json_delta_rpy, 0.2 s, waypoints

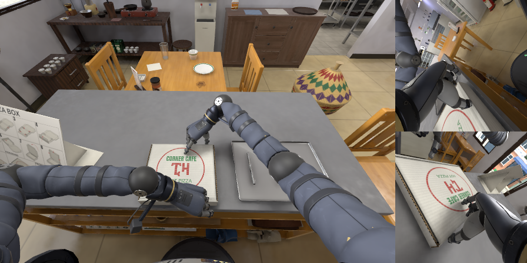R 522 25 55, -7 12 -99, -54 83 14, 65, tips 16 -9 123, 18 99 126, 6 44 74, -10 40 66, -21 39 59. L 273 5 78, 22 -25 -94, 38 91 -15, 52, tips 15 -1 124, 15 -92 125, 6 -43 74, -10 -40 66, -21 -39 59. Base. Camera 126 2 639, 64 2 -77, 4 -100 0

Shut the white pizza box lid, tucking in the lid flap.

{"right": {"position": {"x": -0.1, "y": 0.4, "z": -3.2}, "rotation": {"roll": -0.6, "pitch": -0.3, "yaw": 0.0}, "grip": 0.69, "thumb": {"thumb_x": -0.6, "thumb_y": -2.2, "thumb_z": 0.0}, "index": {"index_x": -2.0, "index_y": -3.0, "index_z": 0.0}, "middle": {"middle_x": 0.0, "middle_y": 0.0, "middle_z": 0.1}, "ring": {"ring_x": 0.0, "ring_y": 0.0, "ring_z": 0.1}, "little": {"little_x": 0.2, "little_y": -0.5, "little_z": 0.2}}, "left": {"position": {"x": 0.3, "y": 0.3, "z": -0.4}, "rotation": {"roll": 0.0, "pitch": 0.1, "yaw": 0.0}, "thumb": {"thumb_x": -0.5, "thumb_y": 0.1, "thumb_z": -0.3}, "ring": {"ring_x": 0.0, "ring_y": -0.1, "ring_z": 0.2}, "little": {"little_x": 0.8, "little_y": 0.1, "little_z": -0.3}}}
